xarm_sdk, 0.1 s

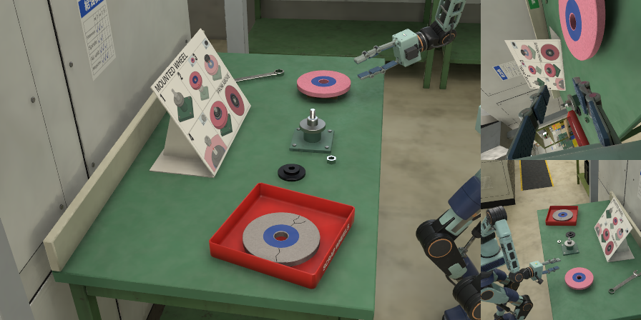R 333 -402 126, 96 10 -27, -27 -3 -96, 48. Base. Camera 981 1288 935, -12 -83 -54, -98 17 -5
arm.set_servo_cartesian([332.9, -402.5, 125.7, -105.5, 0.0, -84.1])
arm.set_gripper_position(296)
base.move(0.0, 0.0, 0.0)

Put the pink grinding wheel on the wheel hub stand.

arm.set_servo_cartesian([289.5, -441.8, 107.7, -102.5, -0.2, -93.1])
